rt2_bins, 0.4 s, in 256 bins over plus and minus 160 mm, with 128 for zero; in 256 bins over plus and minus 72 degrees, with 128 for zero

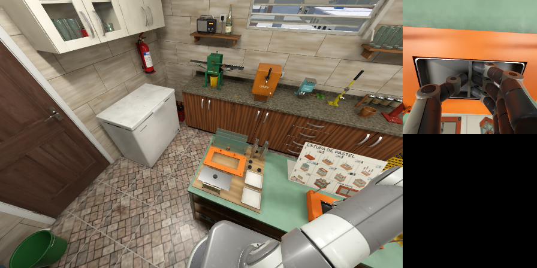R 483 -505 54, -1 0 -100, 8 100 0, 7, tips 0 -17 174, 30 14 177, 0 14 177, -30 14 177. Base. Camera 16 184 934, 66 24 -72, 34 -94 0

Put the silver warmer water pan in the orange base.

0 128 130 148 128 128 128 238 128 128 128 128 128 128 128 129 128 128 128 128 128 128 128
